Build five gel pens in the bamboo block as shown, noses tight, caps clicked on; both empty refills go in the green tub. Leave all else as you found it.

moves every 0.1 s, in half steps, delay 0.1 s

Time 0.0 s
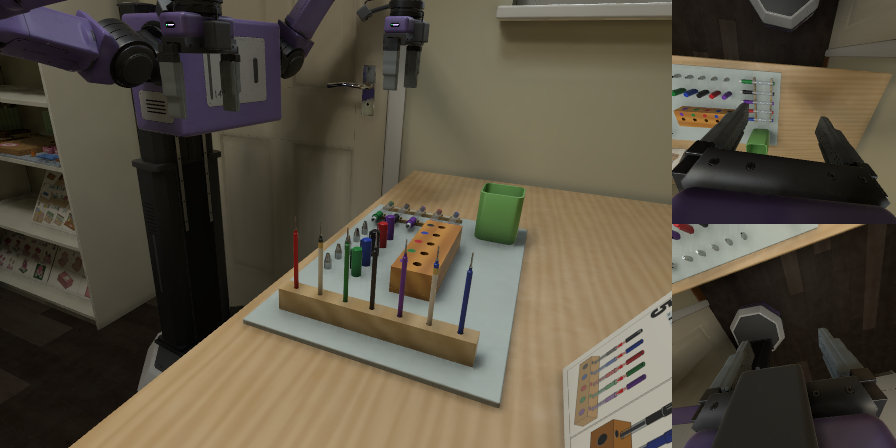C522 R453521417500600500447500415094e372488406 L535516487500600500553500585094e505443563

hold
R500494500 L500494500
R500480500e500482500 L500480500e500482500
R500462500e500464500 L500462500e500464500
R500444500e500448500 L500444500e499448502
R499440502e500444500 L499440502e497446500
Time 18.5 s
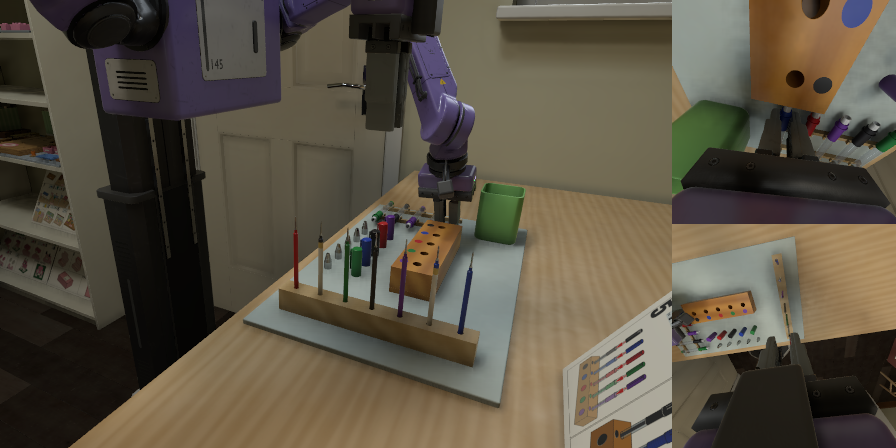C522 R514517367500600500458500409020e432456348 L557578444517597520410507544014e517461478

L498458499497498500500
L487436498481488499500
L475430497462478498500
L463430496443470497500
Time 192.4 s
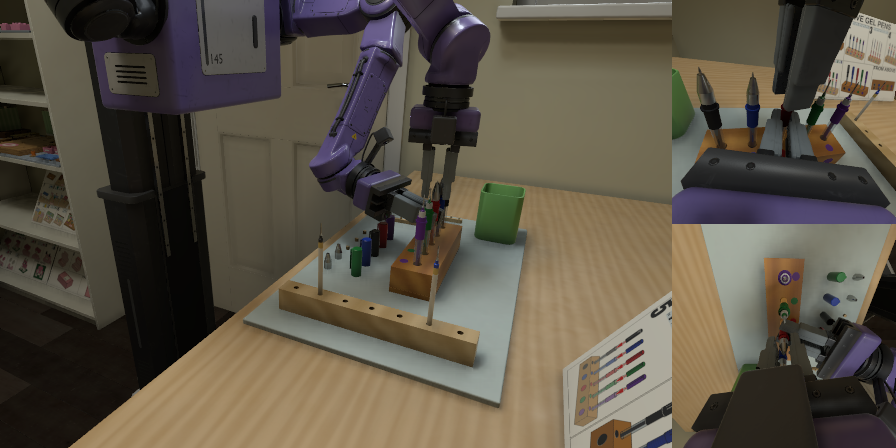C522 R541549410500600500402500520020e476444393 L542559408574521436434500425012e526478484

R498500499500366500500e497530446
R500500500500364500500
R500500500500364500500
R500500500500364500500e495538455
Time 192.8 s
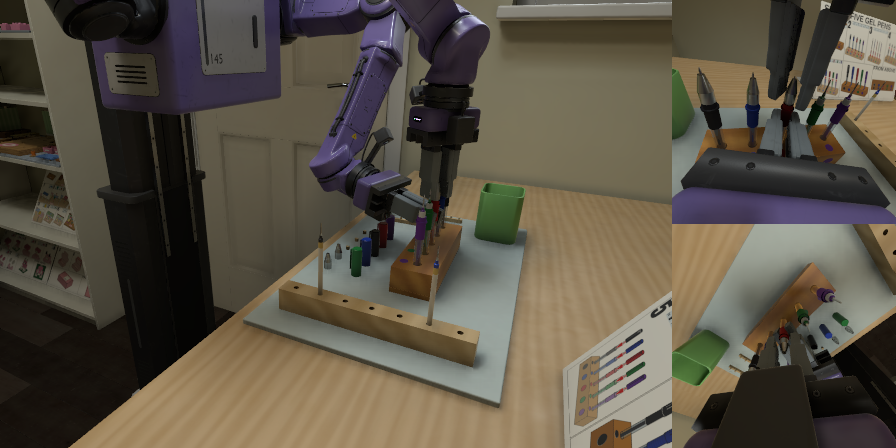C522 R541549410500600500416500446020e475448385 L542559408574521436434500425012e526478484

R500500500500364500500
R500500500500366500500
R500500500500364500500e495540462
R500500500500364500500
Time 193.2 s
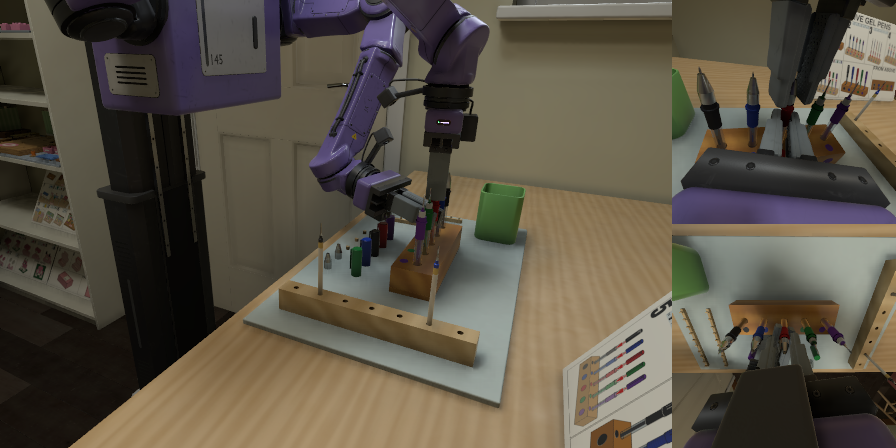C522 R541549410500600500484500401020e474454377 L542559408574521436434500425012e526478484

R500500500500364500500e496542468
R500500500500366500500
R500500500500366500500e496542475
R500500500500364500500
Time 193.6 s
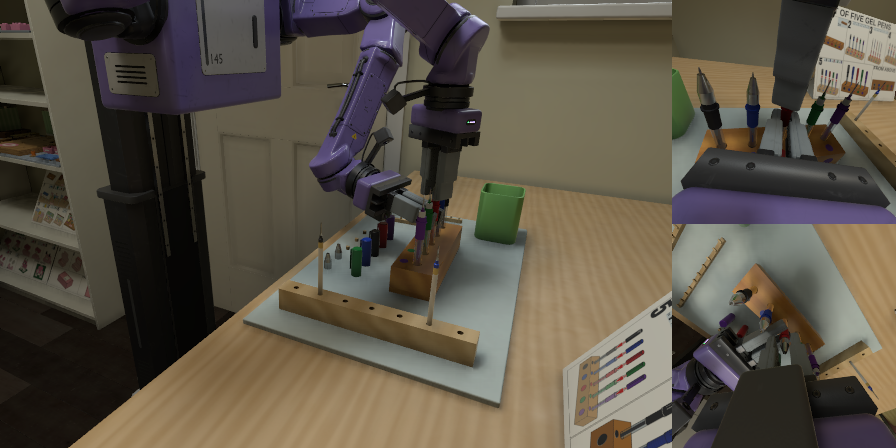C522 R541549410500600500563500422020e473461371 L542559408574521436434500425012e526478484

R500500500500364500500e496546478
R500500500500364500500
R500502500500364500500
R500502500500364500500e496536488
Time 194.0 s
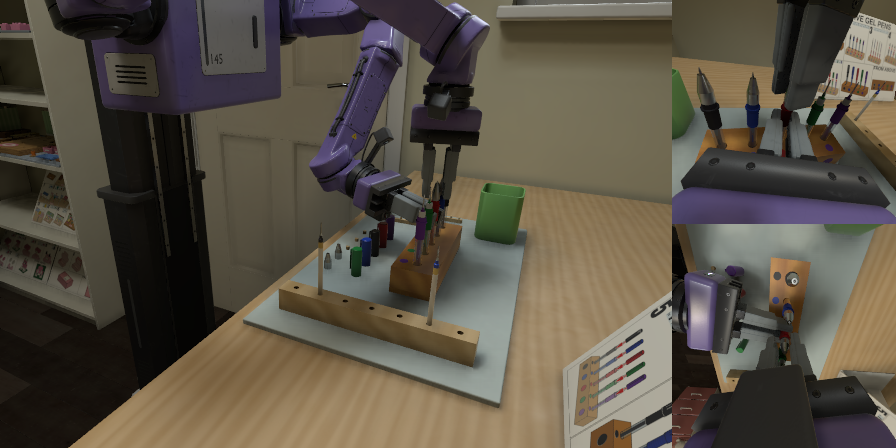C522 R541549410500600500600500494020e473469367 L542559408574521436434500425012e526478484

R500500500500364500500
R500500500500364500500e497536490
R500500500500364500500
R500500500500364500500e496536492
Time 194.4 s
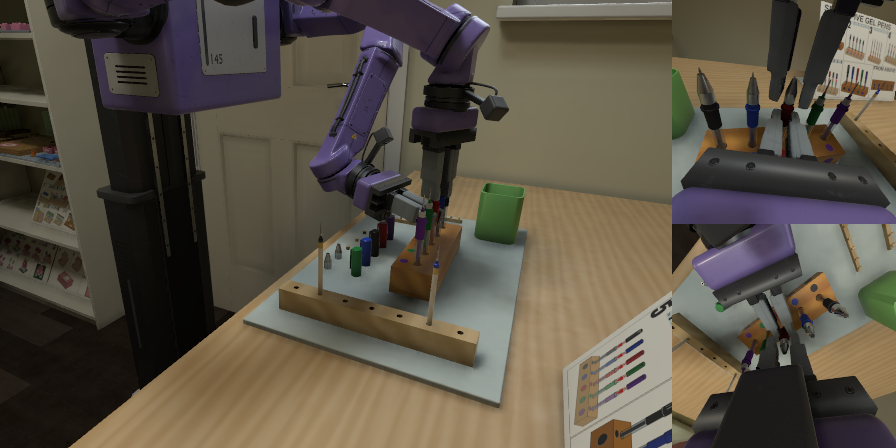C522 R541549410500600500571500570020e472475366 L542559408574521436434500425012e526478484

R499500502501368498500
R500500500501386498500
R500500500500410500500e498522496
R500500500500446500500
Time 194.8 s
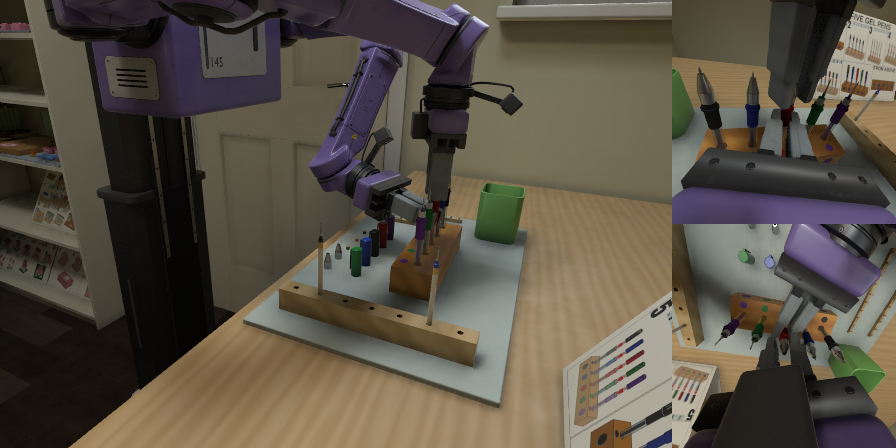C522 R541549410500600500499500600020e471480364 L542559408574521435434500425012e526478485

hold
R500500500500494500500
hold
hold
